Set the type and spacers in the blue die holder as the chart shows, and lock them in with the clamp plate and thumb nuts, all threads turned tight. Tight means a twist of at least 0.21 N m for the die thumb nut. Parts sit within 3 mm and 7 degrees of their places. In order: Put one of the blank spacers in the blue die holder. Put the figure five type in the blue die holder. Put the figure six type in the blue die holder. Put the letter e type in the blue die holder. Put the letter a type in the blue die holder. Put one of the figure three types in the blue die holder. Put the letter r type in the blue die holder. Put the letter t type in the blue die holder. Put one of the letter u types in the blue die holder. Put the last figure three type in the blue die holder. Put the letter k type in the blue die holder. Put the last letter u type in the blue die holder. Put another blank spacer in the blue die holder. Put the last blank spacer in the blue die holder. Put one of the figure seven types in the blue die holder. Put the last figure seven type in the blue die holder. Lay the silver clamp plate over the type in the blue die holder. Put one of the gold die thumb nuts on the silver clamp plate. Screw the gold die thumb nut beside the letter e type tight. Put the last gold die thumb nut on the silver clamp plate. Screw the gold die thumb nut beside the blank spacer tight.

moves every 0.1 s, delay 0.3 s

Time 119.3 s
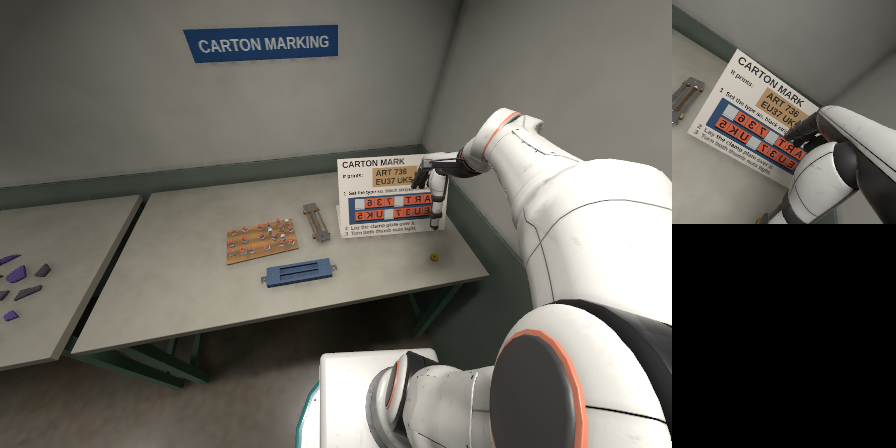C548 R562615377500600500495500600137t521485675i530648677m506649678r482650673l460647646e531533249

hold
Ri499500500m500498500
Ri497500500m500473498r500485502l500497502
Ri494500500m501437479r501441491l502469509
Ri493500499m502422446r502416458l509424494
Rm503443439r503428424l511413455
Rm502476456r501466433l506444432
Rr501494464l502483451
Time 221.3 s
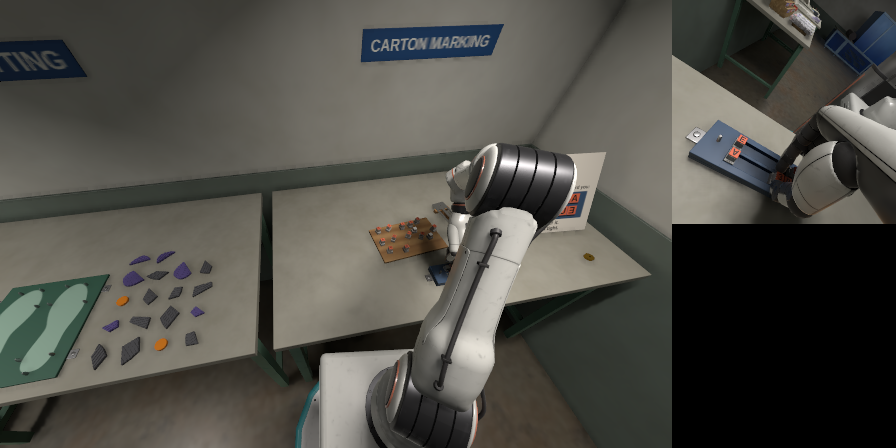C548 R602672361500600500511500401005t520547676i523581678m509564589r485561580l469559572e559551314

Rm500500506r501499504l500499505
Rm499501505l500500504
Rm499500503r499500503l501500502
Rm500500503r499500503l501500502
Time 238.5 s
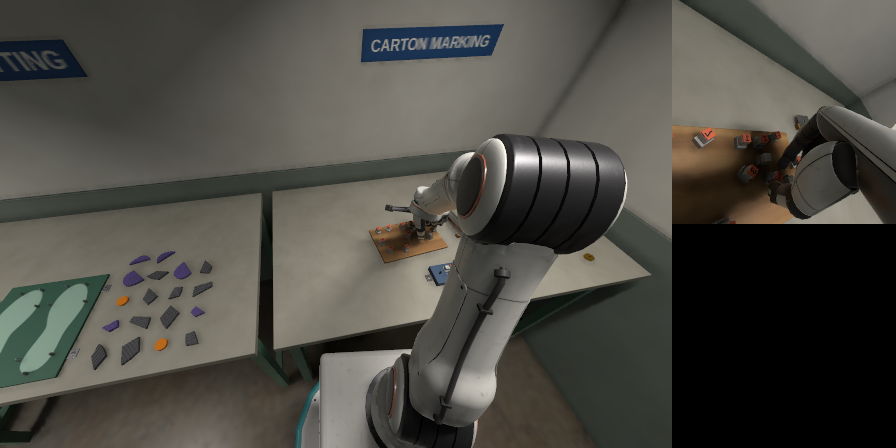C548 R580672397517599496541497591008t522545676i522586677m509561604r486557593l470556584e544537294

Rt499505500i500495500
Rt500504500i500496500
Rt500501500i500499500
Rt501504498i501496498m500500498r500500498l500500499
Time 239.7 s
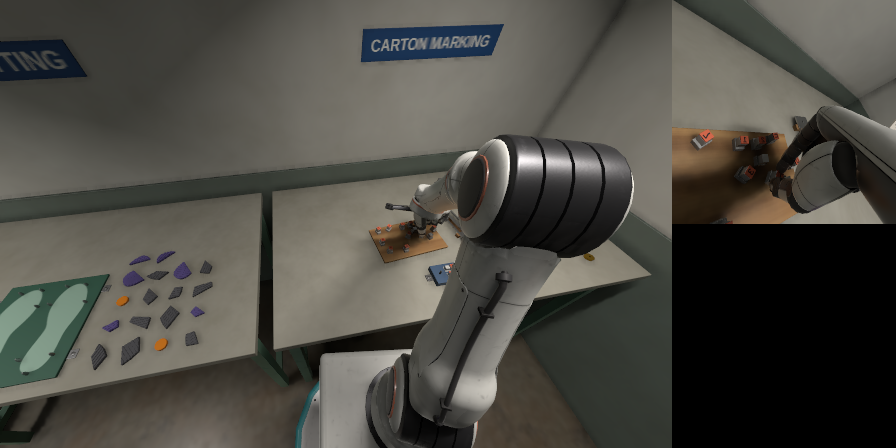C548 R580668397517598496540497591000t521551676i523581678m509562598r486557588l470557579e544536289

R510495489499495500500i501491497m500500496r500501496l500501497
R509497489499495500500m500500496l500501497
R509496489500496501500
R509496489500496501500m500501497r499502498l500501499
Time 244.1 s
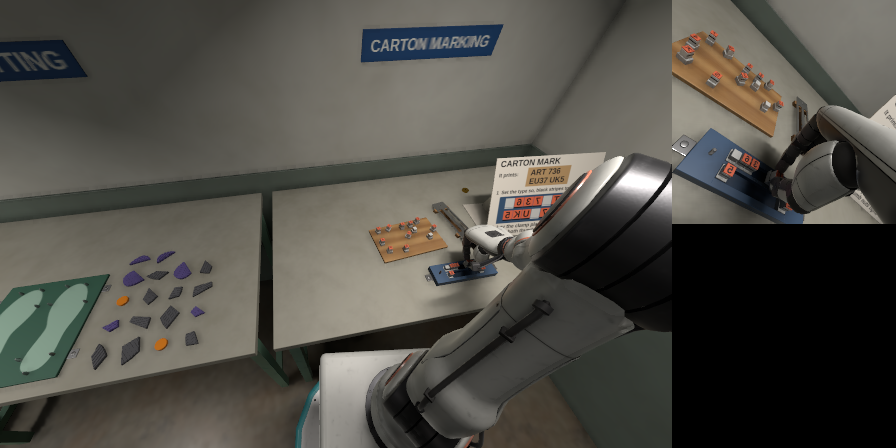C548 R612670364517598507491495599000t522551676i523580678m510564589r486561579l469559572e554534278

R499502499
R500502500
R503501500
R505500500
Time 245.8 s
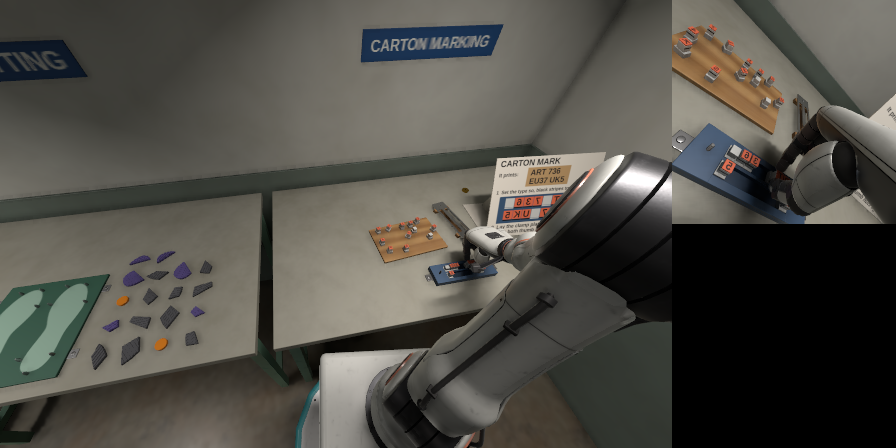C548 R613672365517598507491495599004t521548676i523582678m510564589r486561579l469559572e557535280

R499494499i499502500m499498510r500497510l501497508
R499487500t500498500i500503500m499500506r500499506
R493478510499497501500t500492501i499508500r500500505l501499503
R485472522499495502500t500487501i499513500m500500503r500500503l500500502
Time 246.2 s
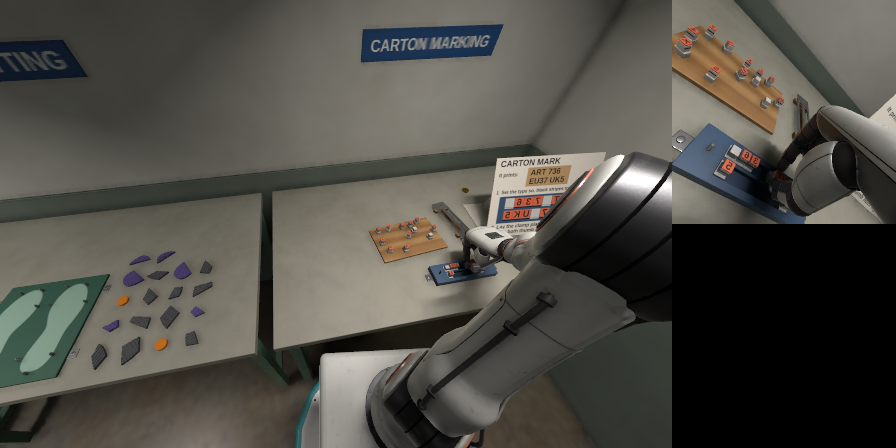C548 R613672365517598507491495599004t521548676i522584678m510562593r486559584l469557576e557535280

R478474535498493504500t500487500i499513500m500500503r500500503l500500503
R472482545498492505500m500500503
R469490550498492505500m500500503r500499502l501500502
R467494551499492504500t500499500m500500503l501500501
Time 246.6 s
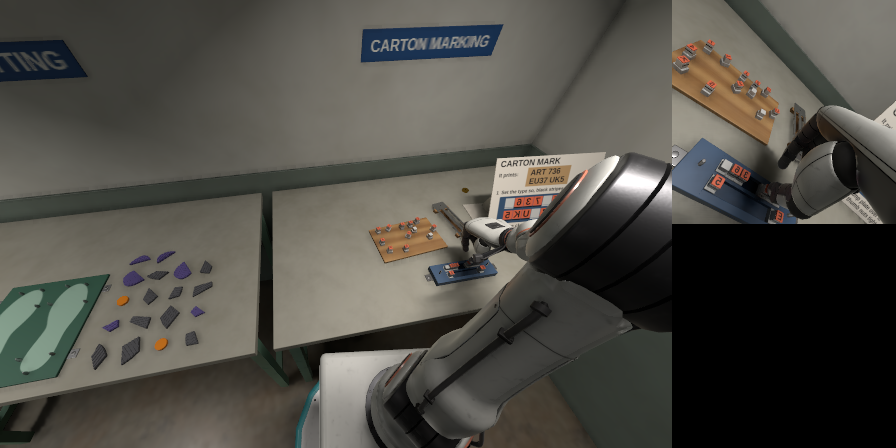C548 R610663369515599507487495599015t521541677i522592678m509562600r486558590l469556581e553534278

R467498551499491504500m500500503
R467502551499491505500l500500501
R470508547499492505500
R474512541500493504500
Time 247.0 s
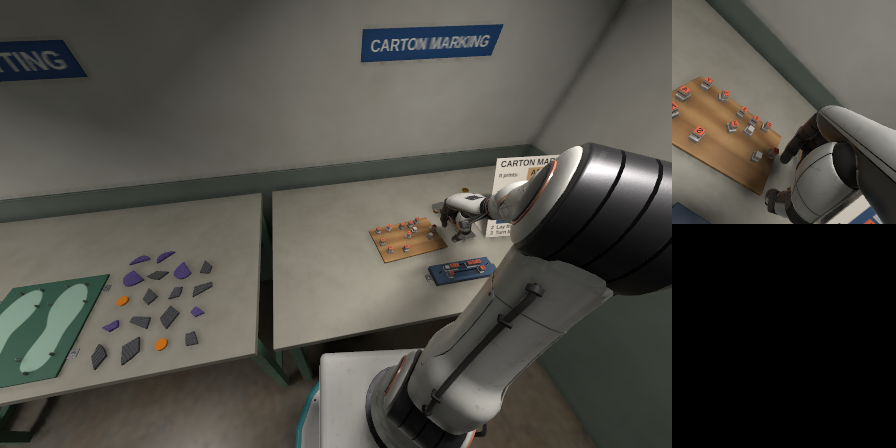C548 R597658390509600504476498597027t521533676i522600678m509562604r486557593l470556584e554537286

R481514529500494503500
R489513517501496503500
R495509507
hold
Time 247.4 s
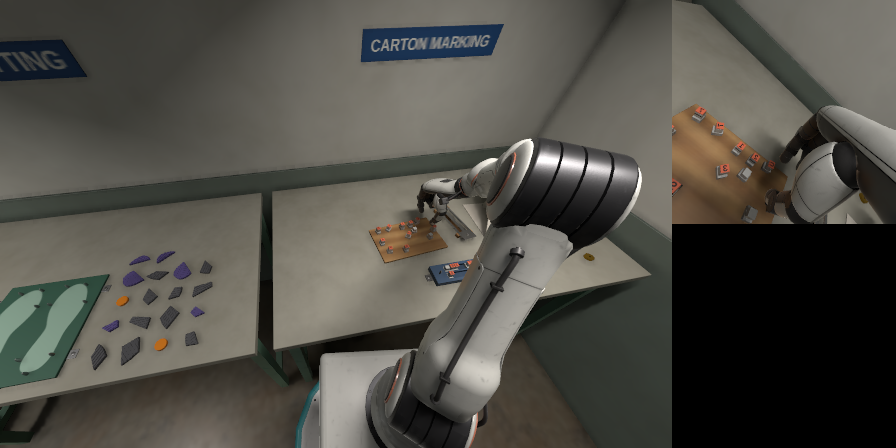C548 R582662412502600500463500593027t521533676i522601678m509562605r486557594l470556585e558545305

hold
hold
R501501502500504500500t500501500i500499500
R502503503500507500500t500507500i500493500
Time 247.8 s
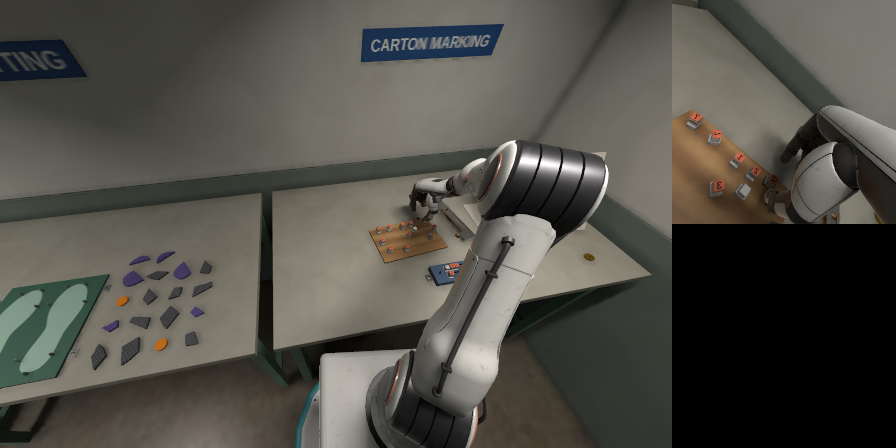C548 R580665415500600501460499592027t521533676i522601678m509562605r486557594l470556585e559547307

R500504502t500511500i500489500
R499504500t500506500i500492500
R500505499t500503499i500497499m500500499r500500499l501500499
R500506499t500499500i500498500m499500500r499500500l501500500
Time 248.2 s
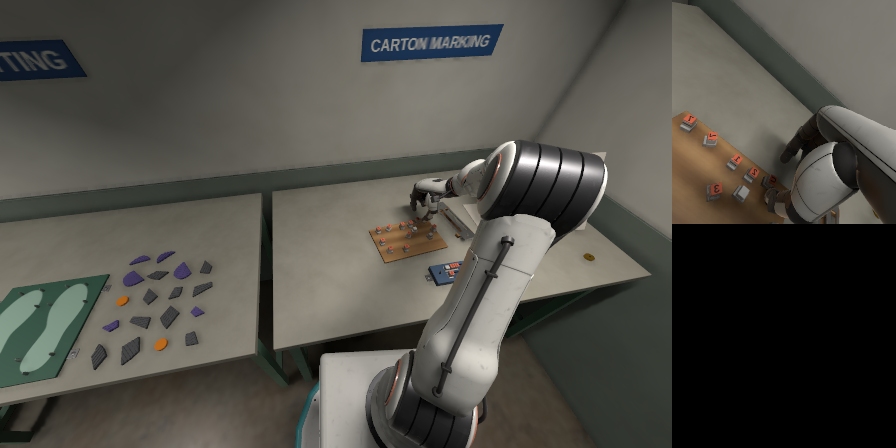C548 R580666416500600501465499594025t521535676i522599678m509562605r486557594l470556585e559547307

R500507499t500502500i500497500
R500506499r500500501
R500504499t500499500i499500500
R500503499t500503499i500496499m500500499r500500499l500500499
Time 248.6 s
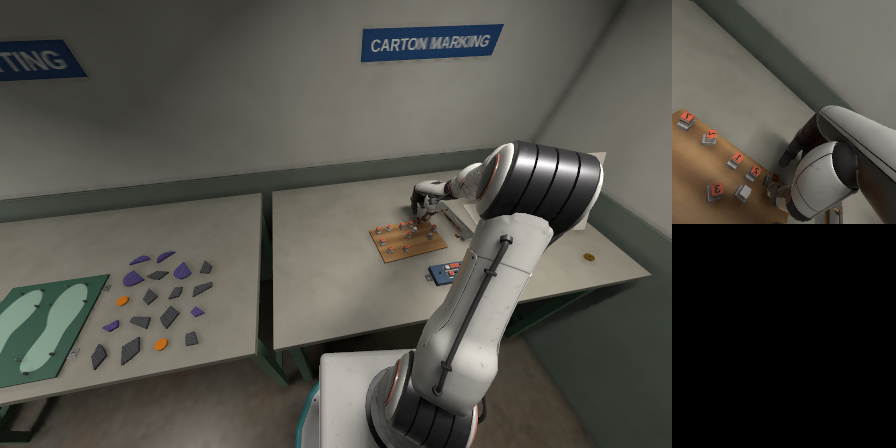C548 R580669416500600501466499594014t521542676i522591678m509562605r486557593l470556584e560548308

Rt500501500i500498500m501500500r499500500l500500499
Rt500503500i501496500m500500501l500499500
Rt500502501i501497501m499500501r500500501l500500501
Rt500503500i501496500
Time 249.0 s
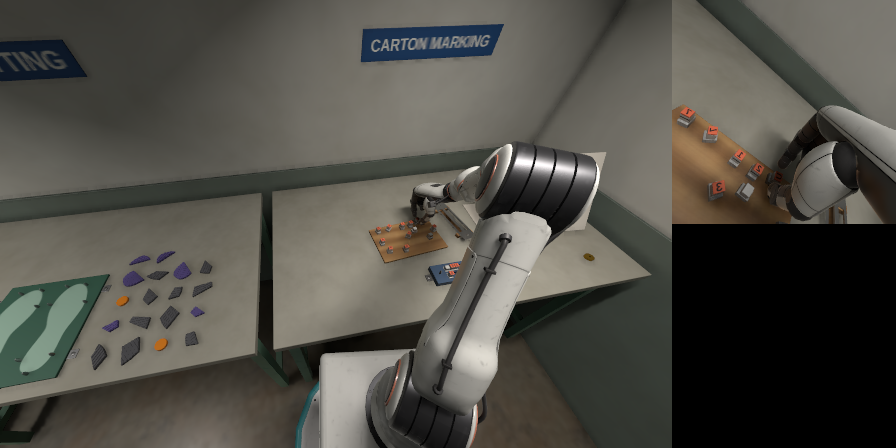C548 R580672416500600501466499594012t521542676i522589678m508562605r486557594l470556585e560549309

Rt500503500i501495500
Rt499504500i500495500
Rt500504500i500496500
Rt500504500i500495500m501500500
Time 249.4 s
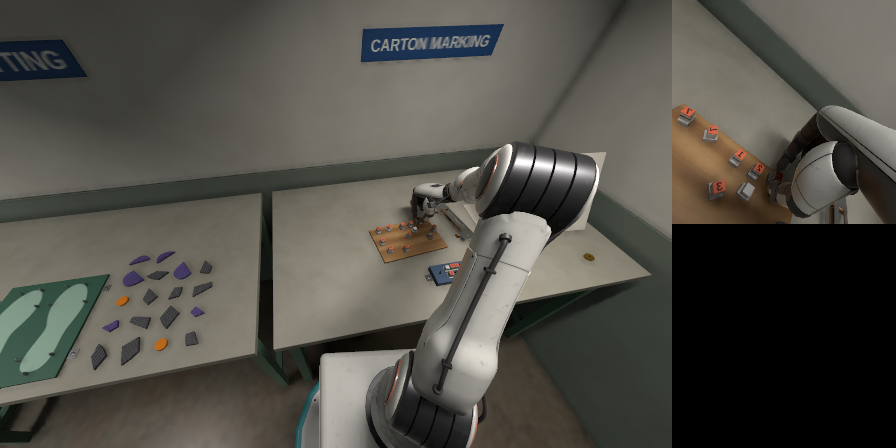C548 R580672416500600501466499594007t522546677i523585678m508561606r486557594l469555585e560549309

Rt501502499i500497498m501500499r500500499l501500499
Rt501505498i501493497m501500497r500501497l501500497
Rt501509497i501490496m500499495r500500496l501501496
R499498499i501491497m500500495r500500496
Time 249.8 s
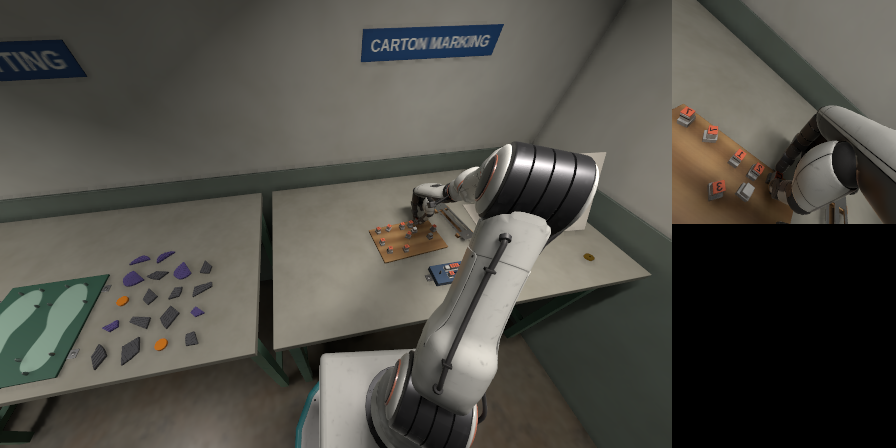C548 R580672416500600501466499594002t521549677i523581679m508561606r486557594l469555585e560549309

R499492499m500500495r500500496l501501496
R500485498500501500500m500500495r500500496
R502478494500506500500m500500496r500501496l501501497
R505474489500512500500m500500496r500501496l500501497
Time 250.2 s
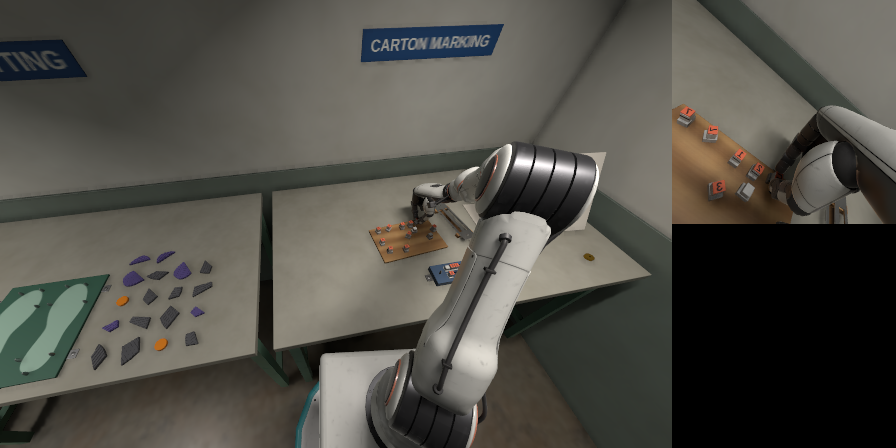C548 R580672416500600501466499594000t522549676i523579678m509561601r486557590l470556581e560548309

R511477479500521500500m500500496r500501496l500501497
R515483470500528500500
R515489468500526500500m500500496r500501496l500501497
R514493471499523500500
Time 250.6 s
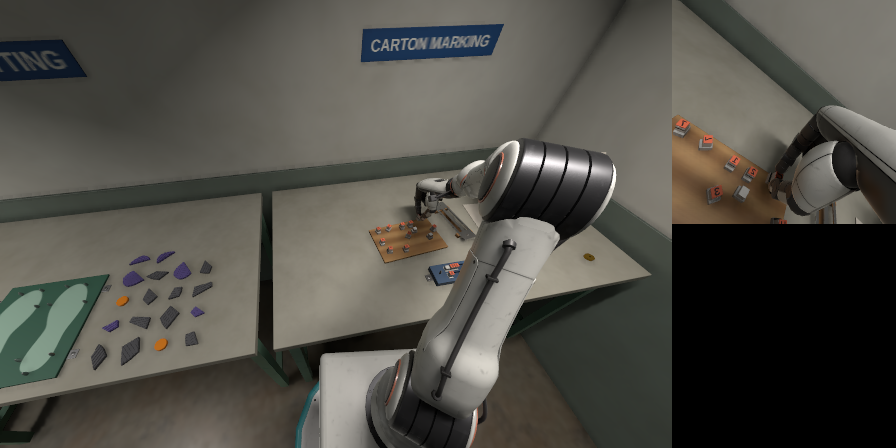C548 R581663414500600501475499597001t521549676i523579678m509562596r486558586l470558577e557544303

R514496474498521499500m500501497r499501497l500501497
R512498477499518499500m500502498r499502498
R510498481499514499500
R510499481499513499500
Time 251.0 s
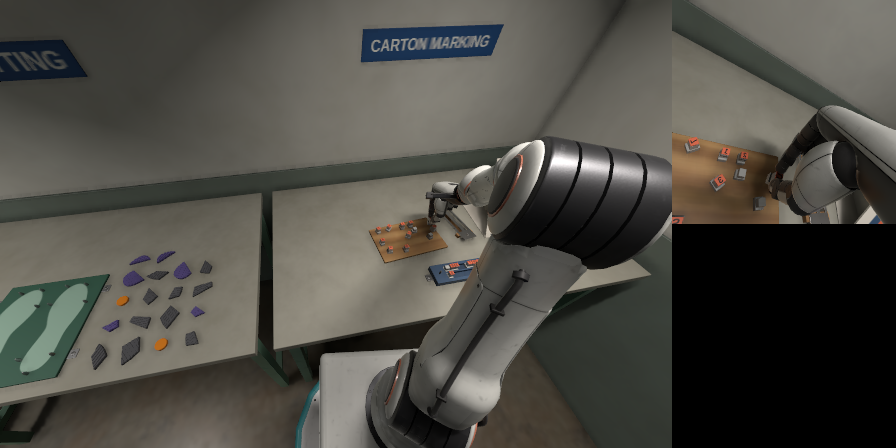C548 R588658402499600502514498599001t521549676i523579678m509562592r486558581l469559574e551537290

R510499482499513499500
R510499481499514499500
R510500482498514499500
R510500482498514499500
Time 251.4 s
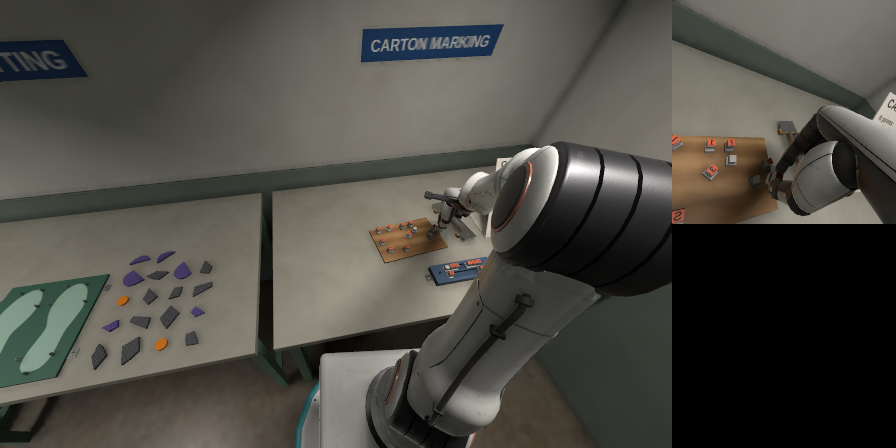C548 R593657394499600502537498593002t521549676i523579678m509564590r486560579l469559572e547534283

R510499482499513499500
R511499480499514499500
R513500477499518499500
R515501473499522499500
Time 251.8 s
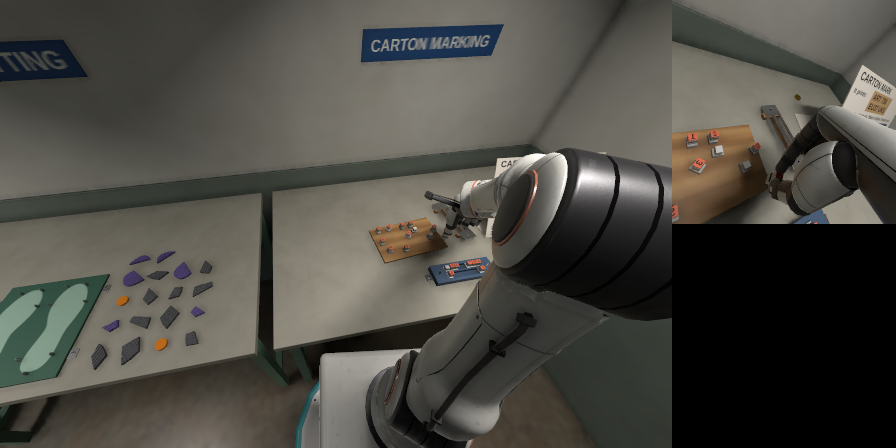C548 R597657386499600502556499583002t521549676i523579678m509564590r486560579l469559572e545533279

R517501471499524499500
R519503466499527499500t499509498i501492498m500500499r500501500
R519506464499530499500
R517508468499529500500
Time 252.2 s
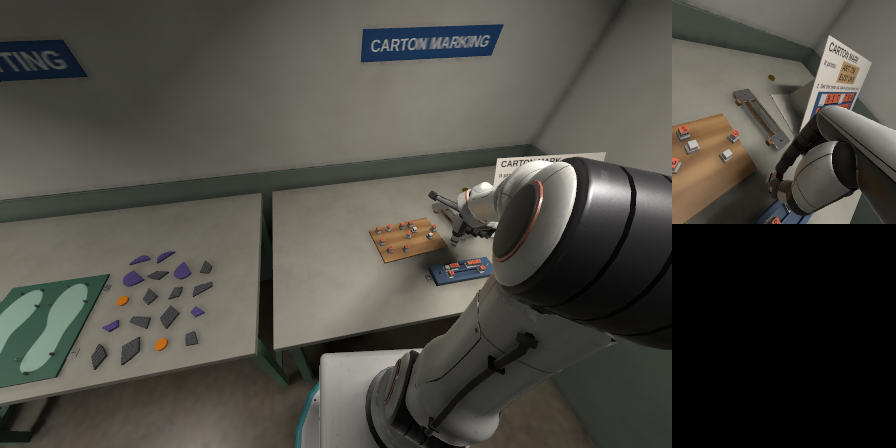C548 R602657376499600502576499565002t521549676i523579678m509564590r486560579l469559572e543532274

R514510474498525500500
R510510482498518499500
R505508491498510499500t502509497
R502505496498504499500
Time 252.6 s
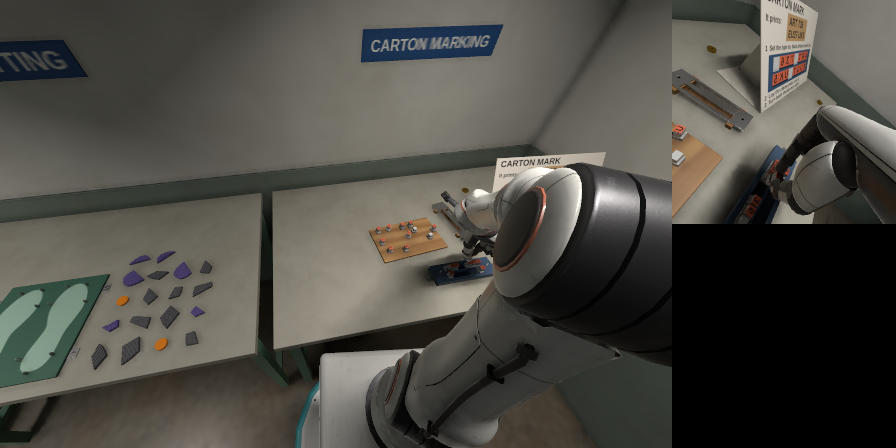C547 R611660361499600503597500524002t520549676i523580678m509564589r486561580l469559572e543532274

hold
hold
hold
R500501500500501499500
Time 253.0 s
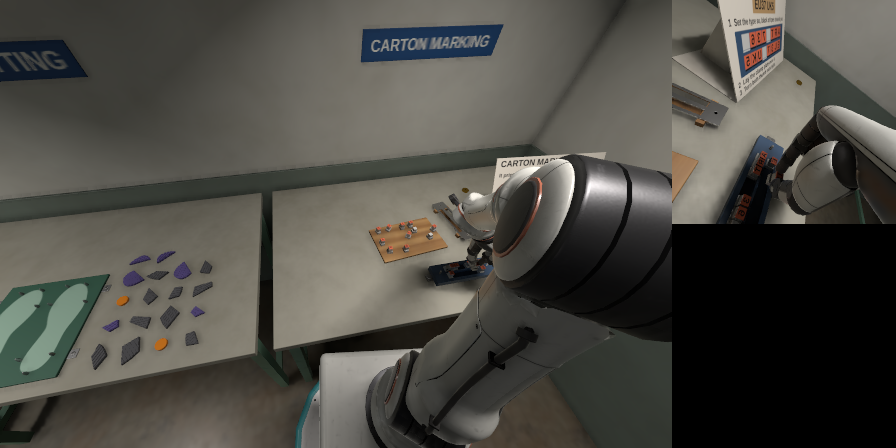C548 R613662357500600501599500511002t520549676i523580678m509564589r486561580l469559572e544533276

R499503501500501498500
R499505502500501497500
R499505502500501497500
R499505501
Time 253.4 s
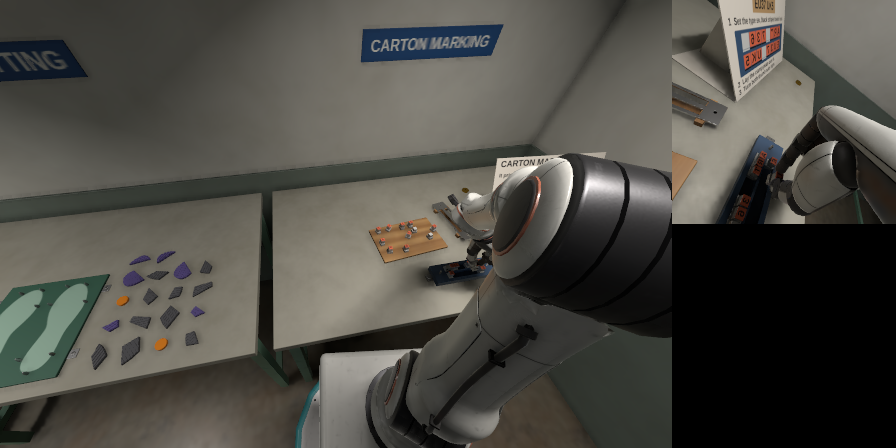C548 R613663357501600501599499510002t520549676i523580678m509564589r486561580l469559572e544533277

R500505499
R500506499
R500505499
R500505500
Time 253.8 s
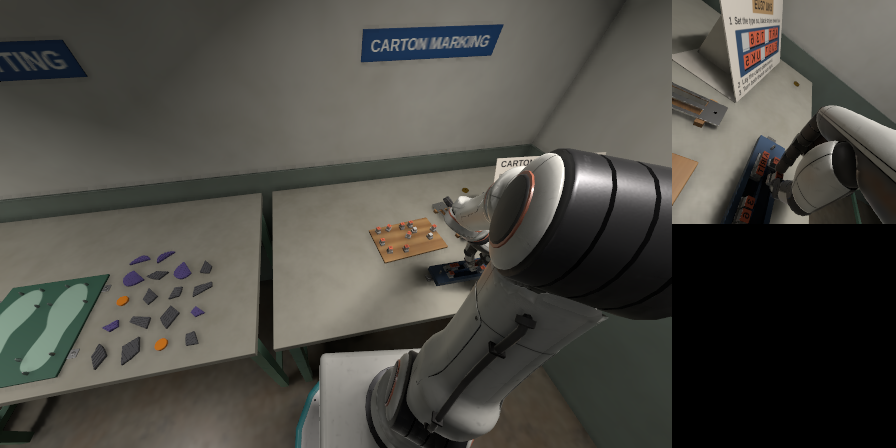C548 R613665358505600501599495509002t520549676i523580678m509564589r486561580l469559572e545533279

R500504500
R500503500
R500503499
R501504498
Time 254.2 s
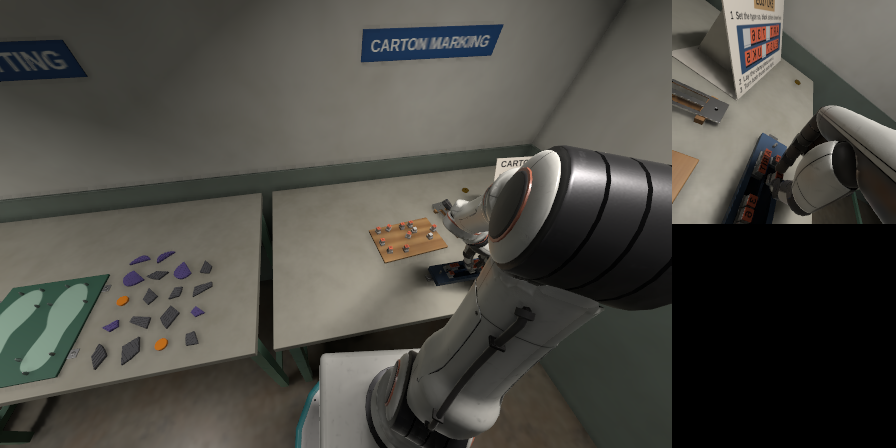C548 R613668358505600501600495509002t520549676i523580678m509564589r486561580l469559572e546534281

R501504498
R500504499
R500503500
R500502500
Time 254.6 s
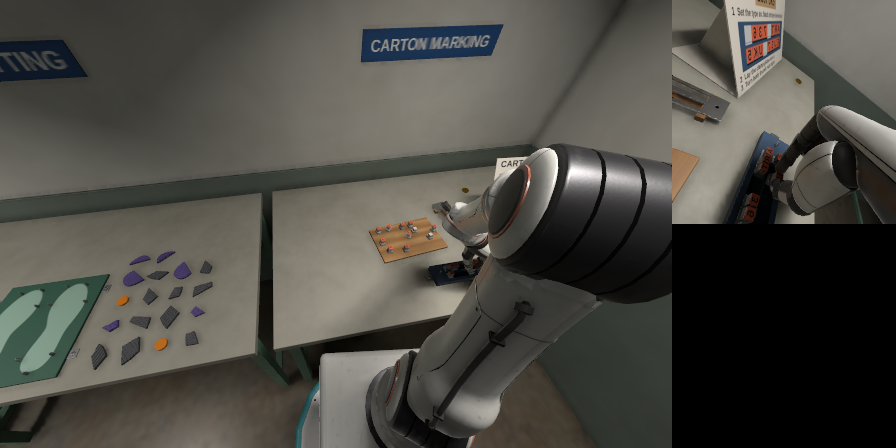C548 R613669358505600501599495509002t520549676i523580678m509564589r486561580l469559572e546534282

R500501500
R499501500
hold
Rt501507498i501492497
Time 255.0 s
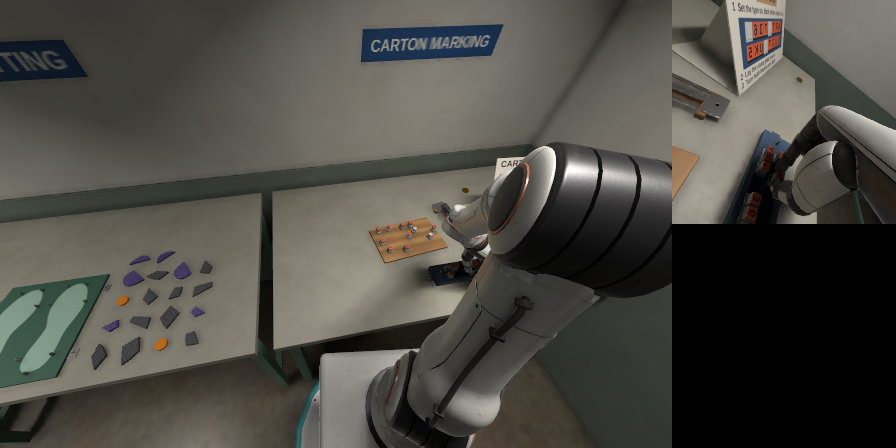C548 R613671358505600501599495509002t520549676i523580678m509564589r486561580l469559572e547534283

Rt501503499i501497499
Rt500499500i500501500
Rt500499500
Rt500499500i499502500
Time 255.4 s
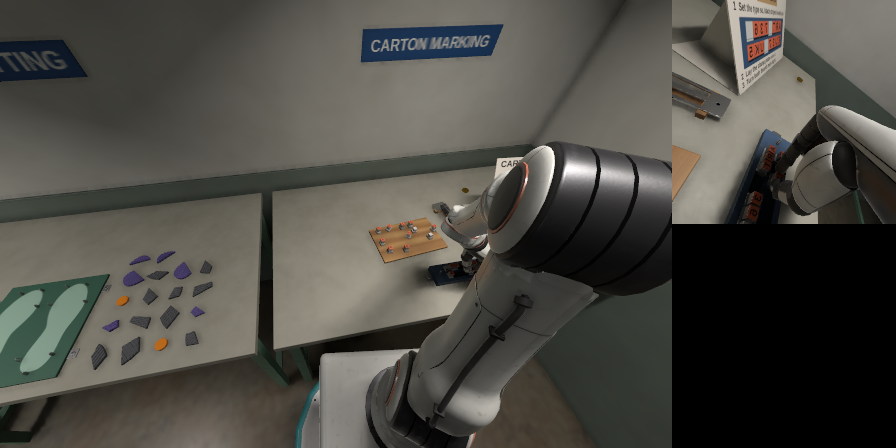C548 R613672358505600501599495509002t520549676i523580678m509564589r486561580l469559572e547535284

Rt500498500i499502500
Ri499503500
Ri500502500
Ri500504500m500500503r500497504l500499502
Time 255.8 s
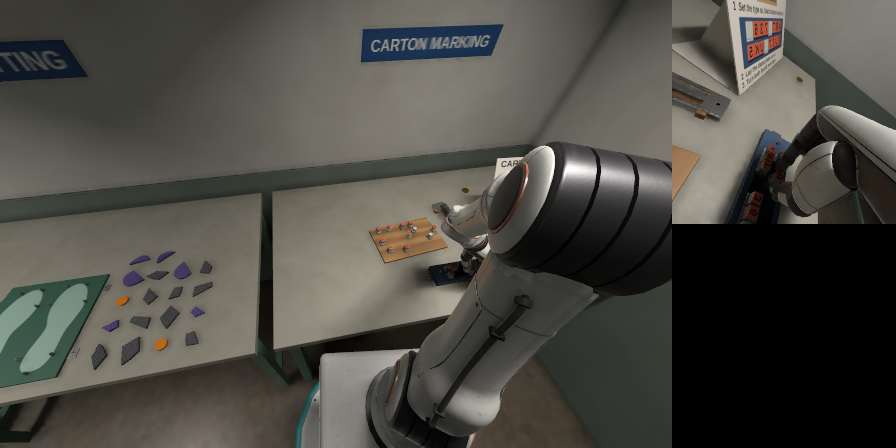C548 R613672358505600501599495509004t520547676i523581678m509564589r486561580l469559572e547535284

Rt501501500m500498510r500497509l501497508
Rm500499507r500497509l501498506
Rm500499510r500499504l502497505
Rm499500508r500500503l501498504
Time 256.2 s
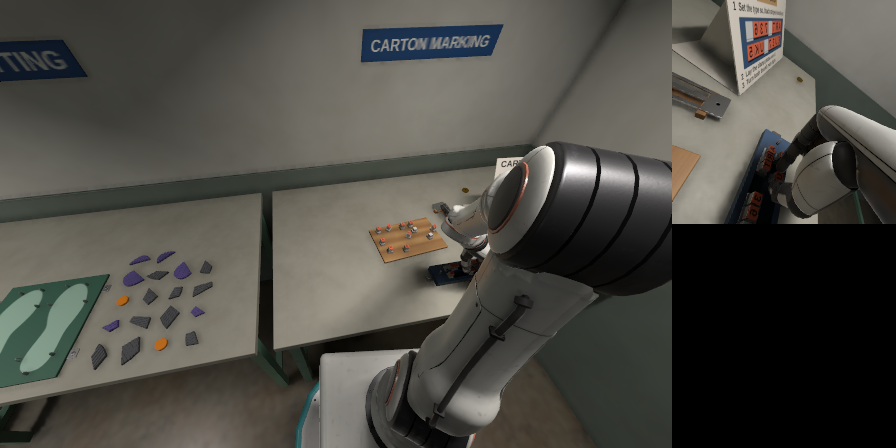C548 R613671358505600501599495509007t520546676i523584678m509564589r486560580l469559572e547535284

Rr500500503l501498504
R500494499r500501504
R500488500t500498501i499502500m500500502r500500503l500500502
R497482504500492500500t500492501i499508500r500500502l500501502
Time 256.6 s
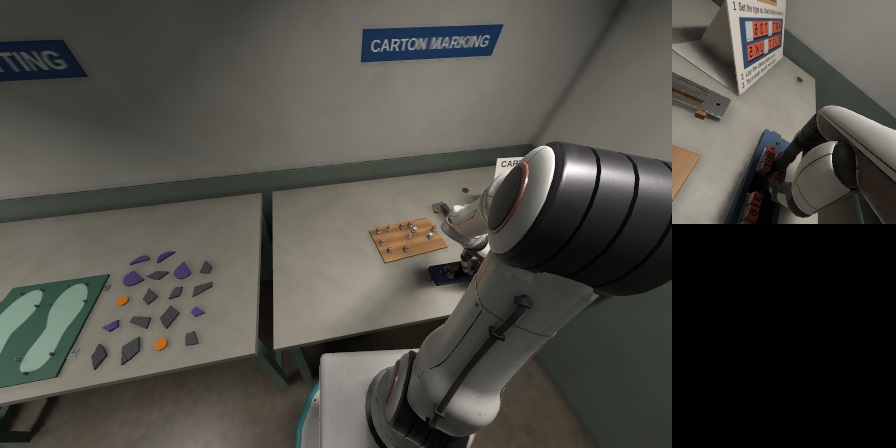C548 R613671358505600501599495509007t521547676i522587678m509562602r486557589l470555580e547535284

R492480511500481501500t500487501i499513500
R489482518500474501500t500488500r500500501
R487485524500469500500
R486489525500470500500
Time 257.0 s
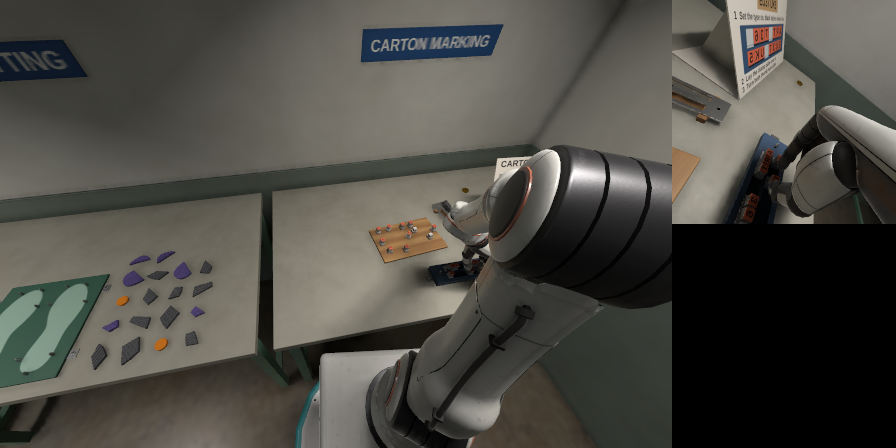C548 R612667359505600501599495514010t521545677i522589678m509562606r486557593l470555584e545534280

R487492522500475501500
R489494520501478501500
R491496516501482501500
R494497511501488501500
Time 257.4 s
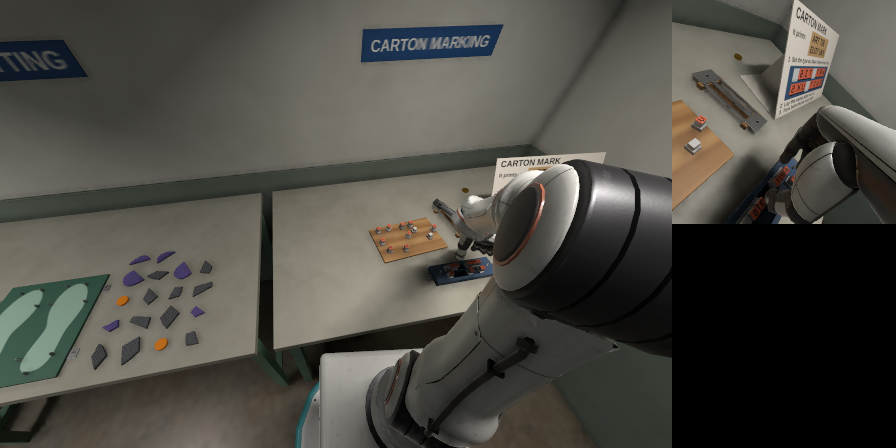C548 R607661368504600502584496554027t521533677i522599678m509562606r486557594l470555585e543532274

R495498507501491501500
R495499507501491501500
R494499507501491501500
R494499507501491501500
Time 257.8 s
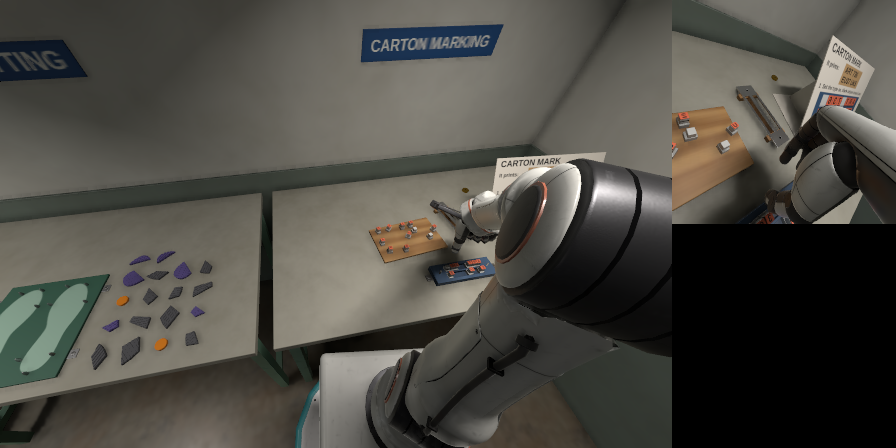C548 R603659375503600502567497574027t521533677i522600678m509562606r486557594l470555585e543532274

R494499507500491500500
R494499507500491500500
R493499508500491501500
R494499507500491501500
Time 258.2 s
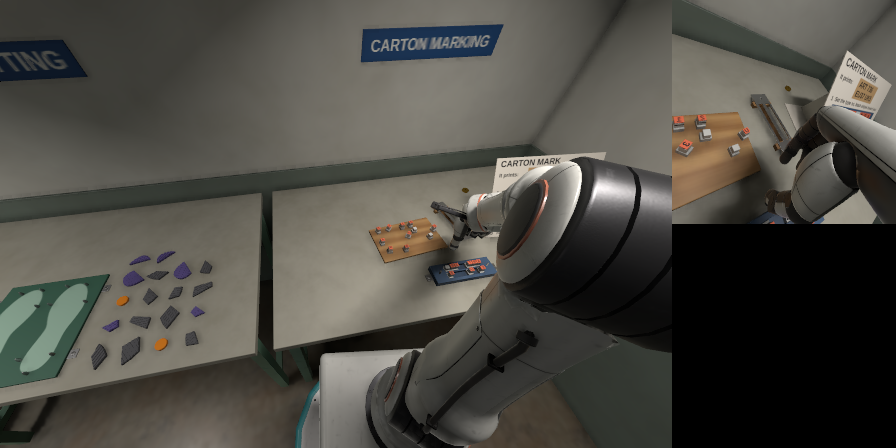C548 R601658379501600503556496583027t521533677i522600678m509562606r486557594l470555585e544533275

R493498507501491500500
R493498507501490500500
R493498507500490501500
R493498507500491501500
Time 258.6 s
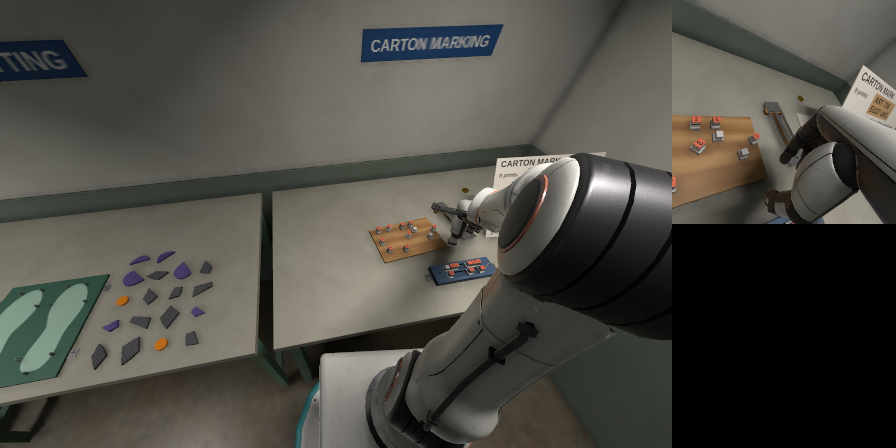C548 R598658382501600502545497589027t521533677i522600678m509562606r486557594l470555585e545533276

R491498508500488501500
R486499510500481501500
R484499512501477500500
R480500512501474500500
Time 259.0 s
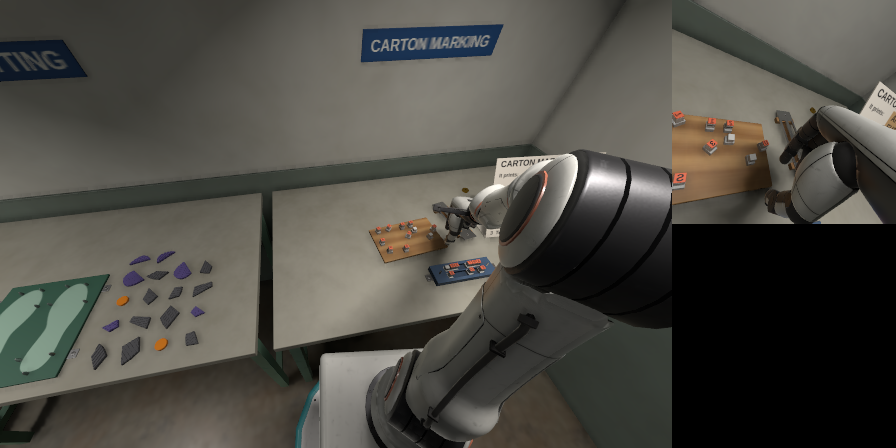C548 R596658385501600503531497595027t521533677i522600678m509562606r486557594l470555585e546533278

R476500512500469501500
R474502511500467501500
R474503509500467501500
R473505506499467502500
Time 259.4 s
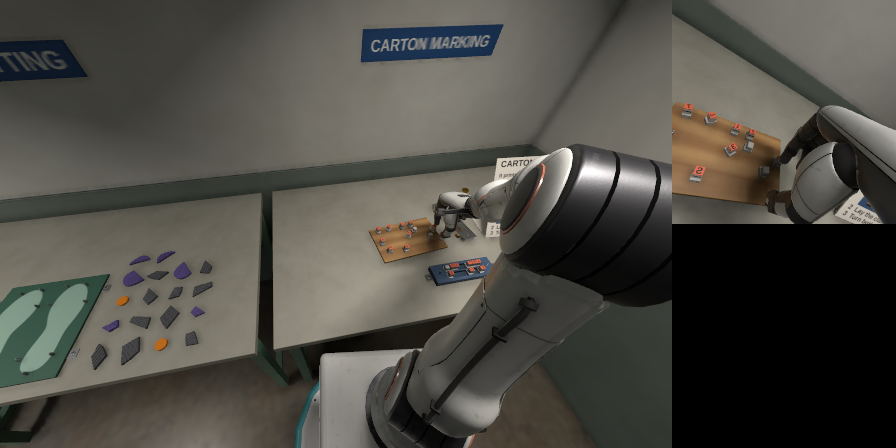C548 R587658391501600503492498600027t521533677i522600678m509562606r486557594l470555585e551535285

R473507505499467502500
R477509504499469501500
R480511504499471501500
R486511503499478501500
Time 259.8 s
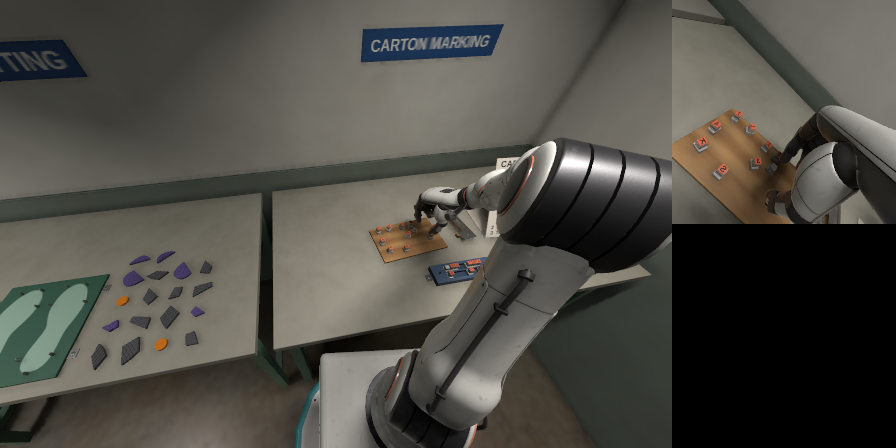C548 R575659395500600502445498583027t521533677i522600678m509562606r486557594l470555585e556540295

R492510501499485501500
R496506500499492501500
hold
hold
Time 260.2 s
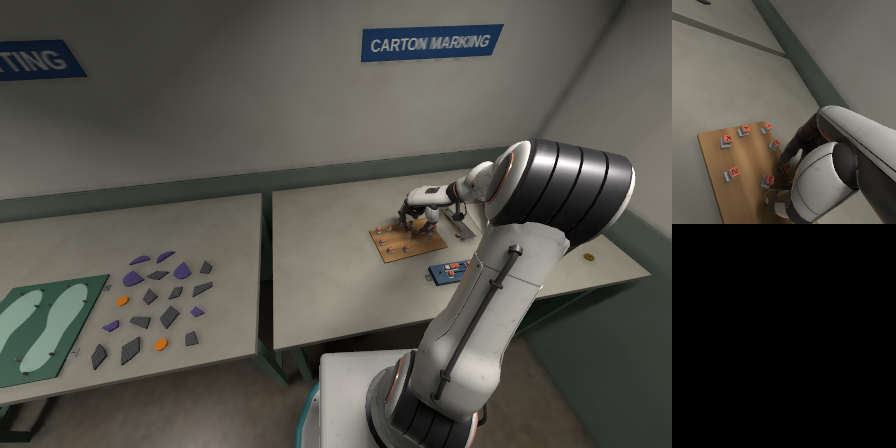C548 R568663396499600501419499559027t521533677i522600678m509562606r486557594l470555585e558544302

hold
hold
R501502500t501502500i500498500
R502504501501501500500t501508500i500492500
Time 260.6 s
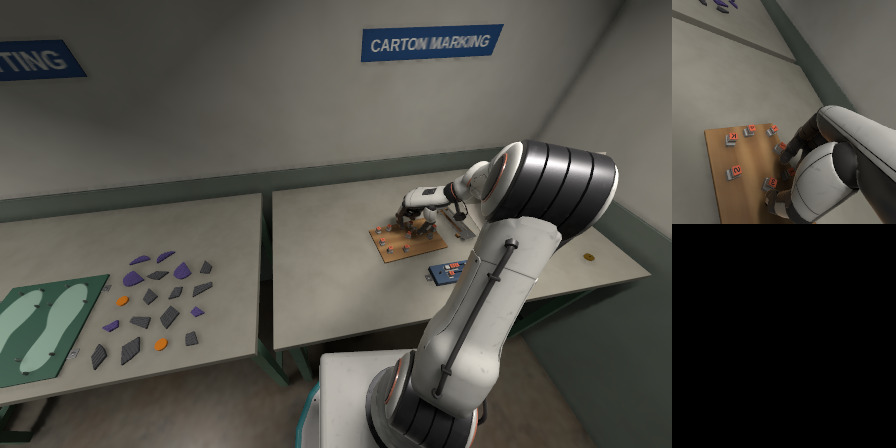C548 R567665397499600501415499553027t521533677i522600678m509562606r486557594l470555585e559546305

R502504500t501504500i500495500
R501504499t500505499i500495499m500500498r500500499l500500499
R500506499t499501500i499497500m500499500r499500500l501500500
R499507499t500504500i500495500m500499500
R499508499t500503500m500500501r500500501l500500501
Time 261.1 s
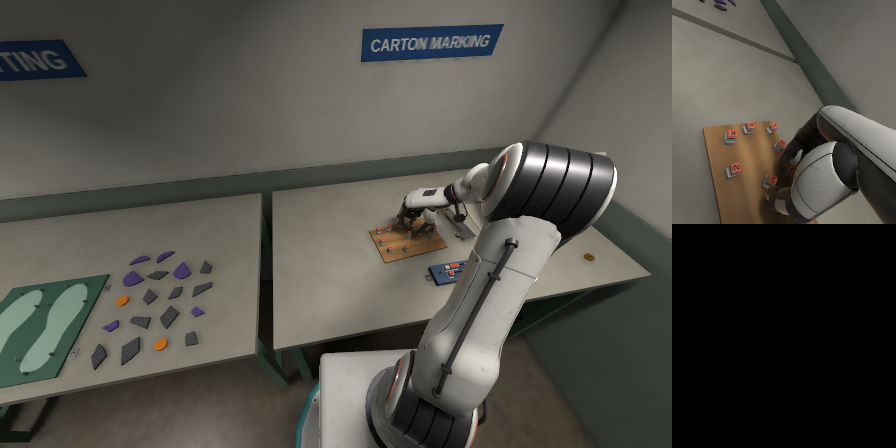C548 R568667397498600501416498554019t522538677i522594679m509562606r486557594l470555585e560546306

R500507499t500504500
R500504499t500501500i500497499
R500502499t500505499i500493498m500500497r500500497l501501497
R500501499t500503500i500495500m499500500r500500499l501500500
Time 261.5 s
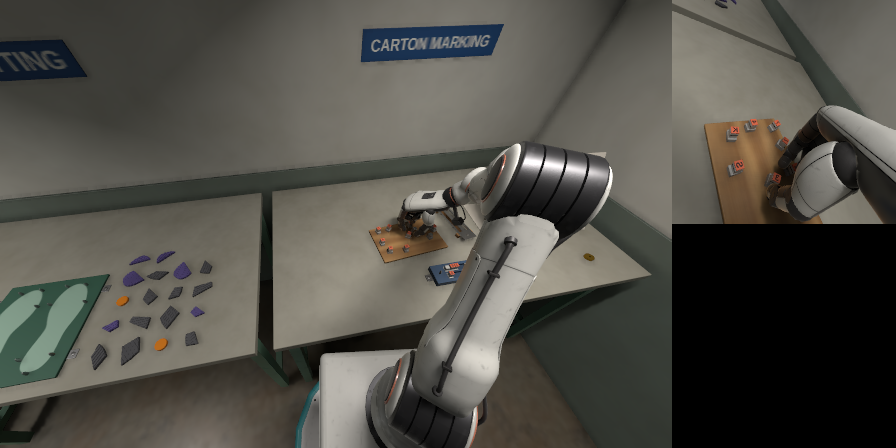C548 R568670397498600501416498554013t522541677i522590678m509561605r486557594l470555585e561547307

Rt500504500m500500501
Ri500499501m500500502r500500502
Rt499503500i500496500r500500501
Rt499504500i500495500
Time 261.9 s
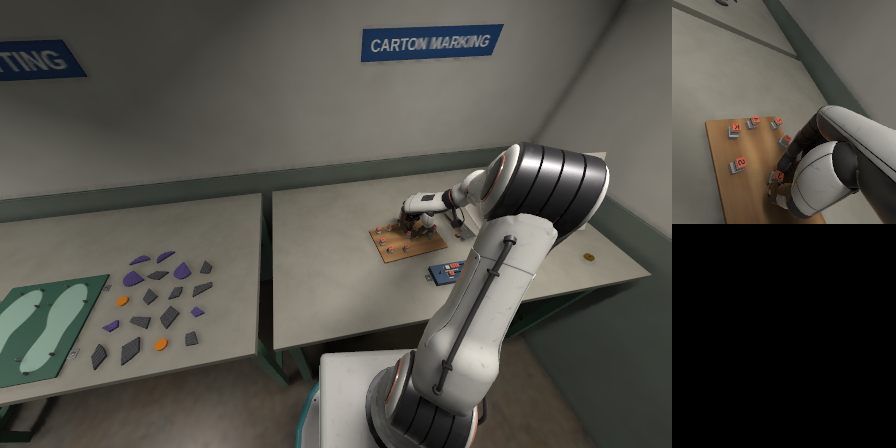C548 R568672397498600501416498554006t522546676i522584678m509562604r486557593l470556584e561548308

Rt500504500i501495500
Rt500501500i500499500
Rt501502499i501496498m500500499r500500499l500500499
Rt501506498i501492497m500500496r500500496l500501497
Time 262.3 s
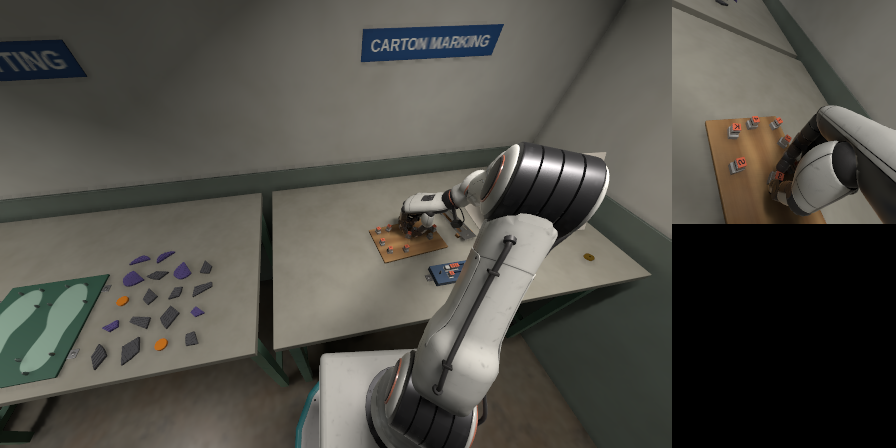C548 R568672397499600501416498554002t521548676i523581678m509562606r486557594l470555585e561548308

R500498499t501510497i502490496m500499495l501500496
R499492499i501492497m500500495r500500496l501501496
R500484498m500500495r500500496l501501496
R506475493500505500500m500500495r500500496
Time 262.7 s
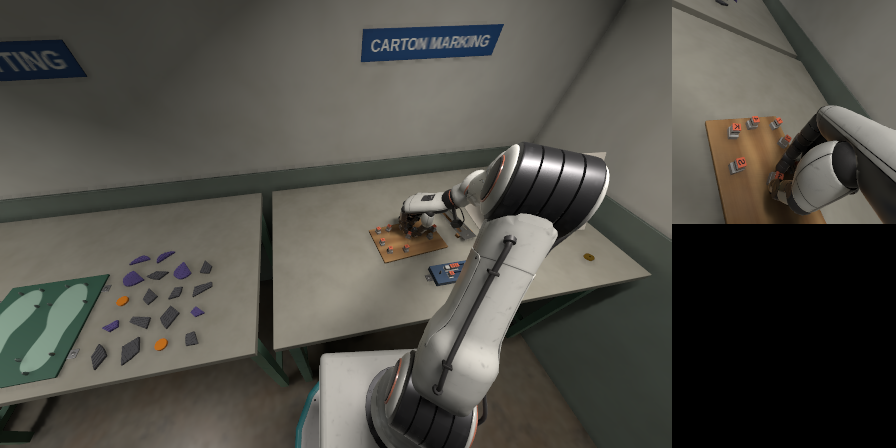C548 R568672397499600501416498554001t521549676i523579678m509562604r486557593l470555584e561548308

R513471485500511500500m500500496r500501496l500501497
R525474473500517500500m500500496r500501496l500501497
R535482463500523500500m500500496r500501496l500501497
R541490458500525500500
